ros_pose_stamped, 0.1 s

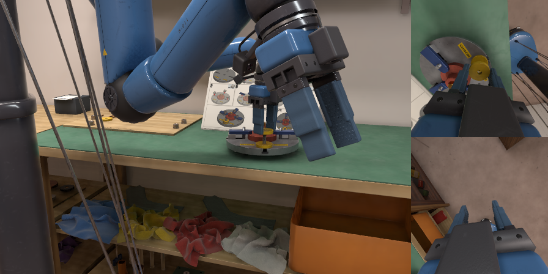R 195 -574 226, 14 -43 -89, -95 -31 0, 57. L 521 -37 88, 0 1 -100, -97 -26 0, 46. Base. Camera -117 -852 337, 46 85 -26, 88 -48 -1
right_pose: {position: {x: 0.1954, y: -0.5736, z: 0.2256}, orientation: {x: 0.786, y: -0.572, z: 0.191, w: 0.138}}
right_gripper: {position: 0.0570}
left_pose: {position: {x: 0.5206, y: -0.0373, z: 0.0876}, orientation: {x: -0.793, y: 0.609, z: 0.003, w: 0.002}}
left_gripper: {position: 0.0465}
base: {forward: 0.0000, left: 0.0000, turn_left: 0.000}

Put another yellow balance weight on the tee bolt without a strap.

right_pose: {position: {x: 0.1954, y: -0.5738, z: 0.2255}, orientation: {x: 0.786, y: -0.572, z: 0.191, w: 0.138}}
left_pose: {position: {x: 0.5210, y: -0.0371, z: 0.0827}, orientation: {x: -0.793, y: 0.609, z: 0.002, w: 0.003}}
left_gripper: {position: 0.0368}
base: {forward: 0.0000, left: 0.0001, turn_left: 0.000}
